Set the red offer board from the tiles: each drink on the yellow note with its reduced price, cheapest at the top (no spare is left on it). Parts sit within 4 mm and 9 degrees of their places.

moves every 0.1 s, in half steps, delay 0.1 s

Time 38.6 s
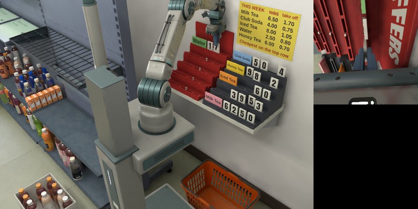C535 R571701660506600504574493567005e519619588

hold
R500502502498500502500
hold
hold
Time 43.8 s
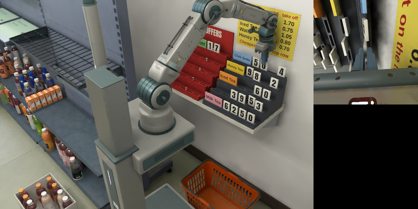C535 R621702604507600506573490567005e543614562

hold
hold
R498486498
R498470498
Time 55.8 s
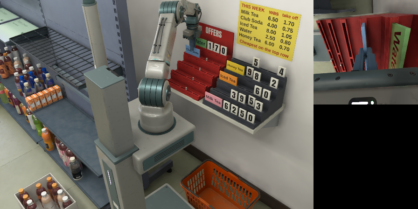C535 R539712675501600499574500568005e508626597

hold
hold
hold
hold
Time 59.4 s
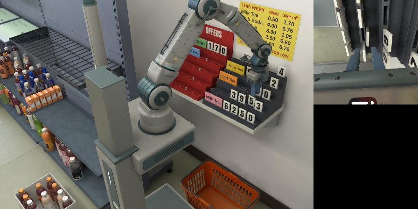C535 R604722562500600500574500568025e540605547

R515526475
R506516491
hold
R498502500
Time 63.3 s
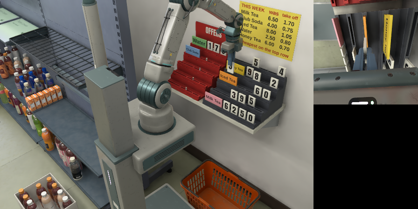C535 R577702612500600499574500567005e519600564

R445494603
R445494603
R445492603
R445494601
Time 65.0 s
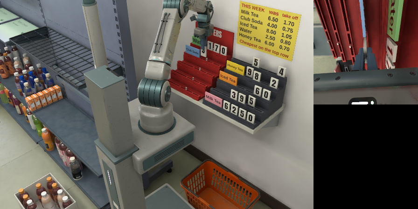C535 R553705660500600499574500568005e513616588

R500526500
R500526498
R500526498
R500518500
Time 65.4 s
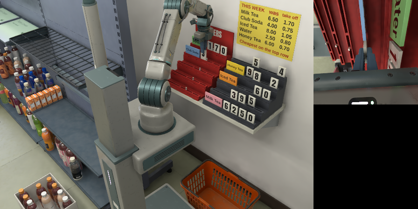C535 R553711660501600499574500568005e514618589

R500506500
hold
hold
R500500500500500500520
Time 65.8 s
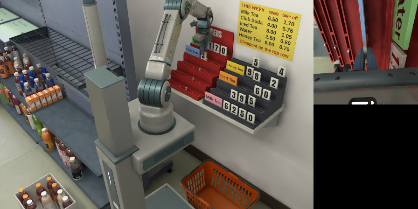C535 R553713660501600499574500568005e514618589

hold
hold
hold
hold
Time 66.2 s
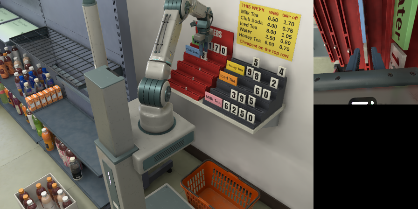C535 R553713660501600499574500568025e514619589

hold
hold
R500486500
R501472496
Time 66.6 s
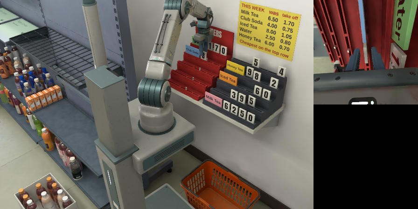C535 R553712660500600499574500568025e514618589

R505456485
R511454466
R519470436
R526494411
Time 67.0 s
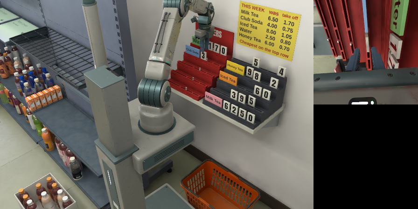C535 R555704653501600499574500568025e513612583

R531514398
R531524396
R531530398
R531530398e506476460
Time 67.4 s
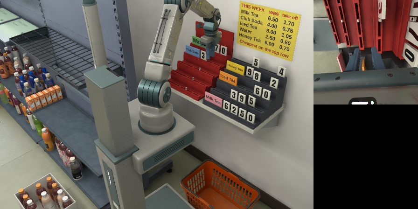C535 R561708632500600500574500568025e515604572

R531530398
R531530398
R531530398
R531530398
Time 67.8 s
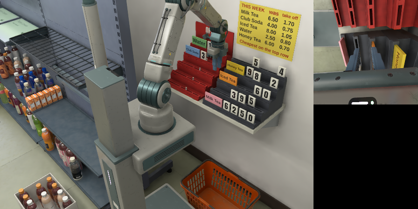C535 R567714612500600500574500568025e518600564

R531530398
R531530398
R531532398
R531532398
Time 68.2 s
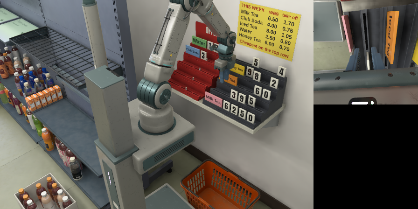C535 R572721591500600500574500568025e523598557

R528534400
R528536402
R525540417e534510484
R521540437
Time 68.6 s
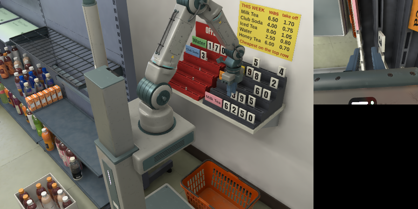C535 R578728572500600500574500567025e529599551

R512538462
R506532481
R502520492
hold
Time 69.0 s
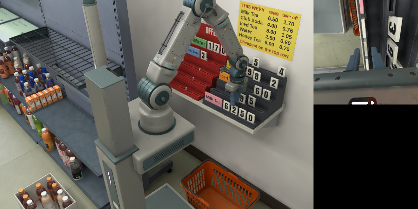C535 R579735566500600500574500568025e534602551

hold
hold
R500512500
R500524500
R498530500
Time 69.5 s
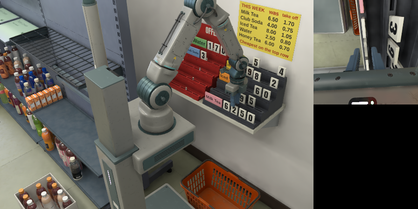C535 R579736566500600499574500568025e536603551

R500524500
R498516502
R500510502
hold
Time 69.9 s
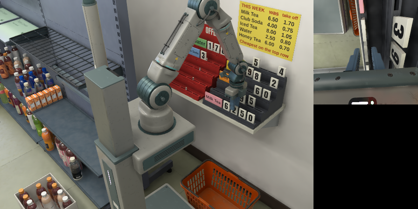C535 R579741566500600499574500568025e538605553

hold
R500500500500500500475
hold
hold
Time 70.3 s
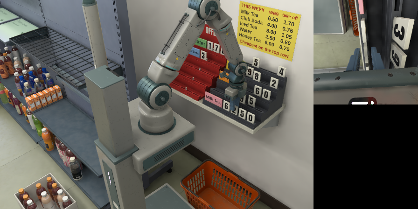C535 R579741566500600499574500568005e539606553

hold
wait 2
R500486500
R500470500
R500446498
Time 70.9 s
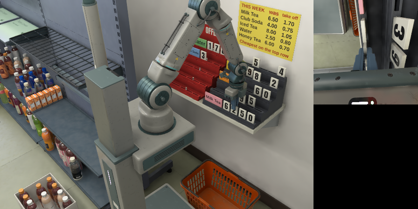C535 R579739567500600499574500567005e537604552

R500428498
R500406502
R498394512
R490404539
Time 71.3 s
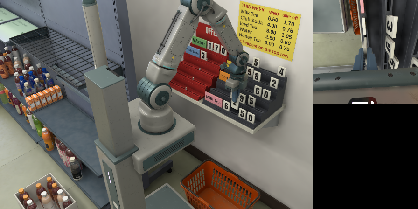C535 R579724567500600500574500567005e526595546

R483424572
R476450599
R475466611
R473478613
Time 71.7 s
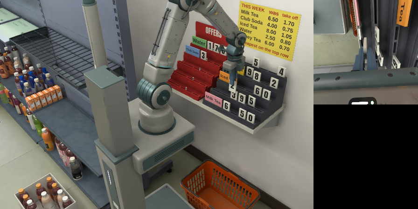C535 R576709582500600499574500568005e519593549

R475482613e490514549
R473482615
R473482615
R473482613
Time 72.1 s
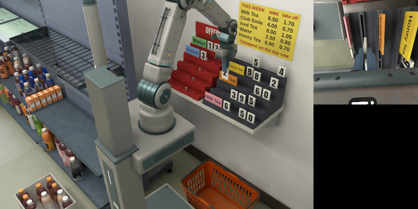C535 R571705605500600499574501568005e517597559

R475482613
R473480613
R475482613
R476484609
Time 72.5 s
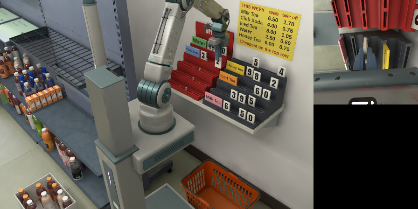C535 R566701628500600499574501567005e517603570

R477490605
R478502587
R485516564
R493522535
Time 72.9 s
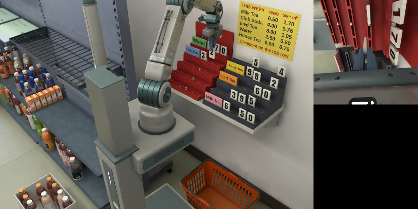C535 R561701648500600499574501568005e517611580

R497522514
R500514502
hold
hold
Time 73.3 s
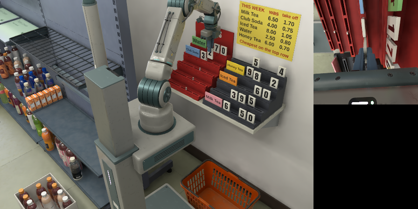C535 R561704651500600499574500568005e518613582

hold
R500510498
R500522498
R500530500e498510512
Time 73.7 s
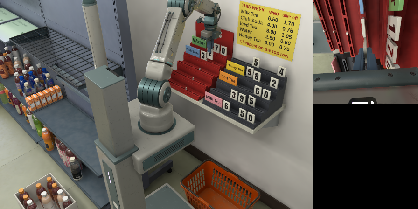C535 R561706651500600499574500568005e518613582

R500526500
R498524500
R500524498
R500518498
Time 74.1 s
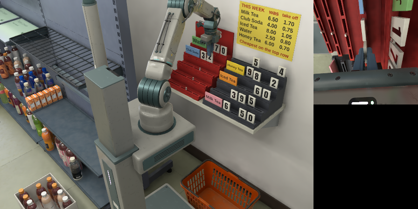C535 R561712651500600499574500568005e518615584

R500508500
hold
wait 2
R500500500500500500520
hold
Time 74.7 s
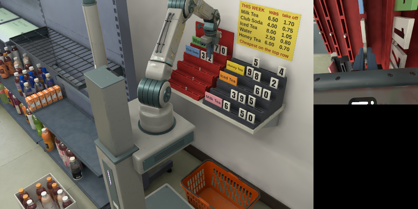C535 R561713651500600499574500568005e518615584

hold
hold
hold
hold
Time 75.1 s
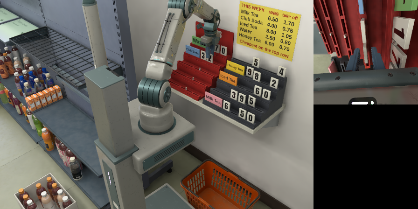C535 R561713651500600499574500568025e518615584

R502486498500500500508
R505472495
R524462484
R543462468
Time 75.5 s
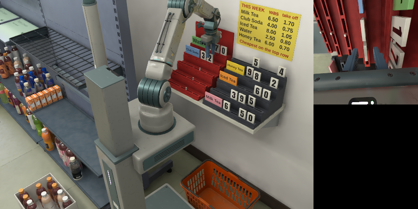C535 R561709650500600499574500568033e518614583

R569466451502500498500
R584470437505500497500
R592474431505500495500
R594476429503500495500
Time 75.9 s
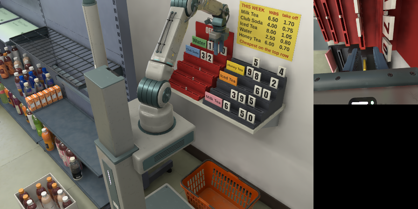C535 R575703640502600501574498567033e524610575

R593476431503500495500
R593476431503500496500
R593476431503500496500e531500469
R592480431503500496500e532504474
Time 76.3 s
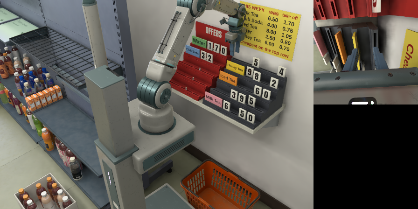C535 R594698626505600504574494567033e531609568

R581486441503500495500
R569494451503500496500
R550504465
R533510478
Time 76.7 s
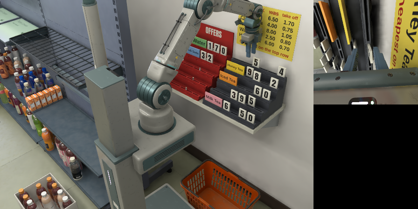C535 R610695614507600506573491567033e537610563

R514510491500500498500
hold
hold
hold
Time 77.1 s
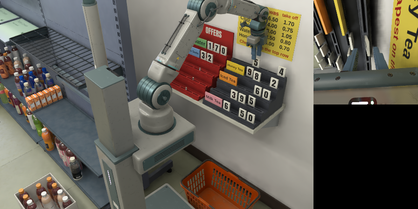C535 R613697612508600506573490567033e538611563

hold
R502510500
R502522500
R502528500
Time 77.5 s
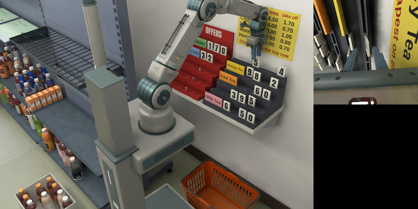C535 R613699612508600506573490567033e539612564

R502524502
R502514502
R500510500
hold
